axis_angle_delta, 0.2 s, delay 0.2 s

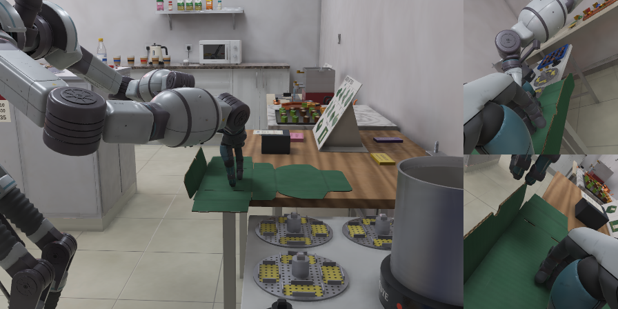R 733 -38 74, 6 1 -100, 8 100 1, 44, tips 21 26 153, 30 90 155, 6 90 155. L 593 110 156, 16 -28 -95, -43 84 -32, 44, tips 22 -26 153, 30 -90 155, 6 -90 155. Base. Camera 798 -1400 492, -5 97 -25, 100 5 -1

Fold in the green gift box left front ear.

right position: -0.1 -0.1 -2.3; rotation: 0.64 0.42 -0.64 0.5; gripper: 4.3; thumb: 0.4 0.2 0.0; index: -0.1 0.3 0.1; middle: 0.0 0.0 0.0
left position: -1.1 3.6 -1.4; rotation: -0.63 -0.20 -0.75 17.8; gripper: 4.4; thumb: 0.0 0.0 0.0; index: 0.0 0.0 0.0; middle: 0.0 0.0 0.0
base: 0.0 0.0 0.0
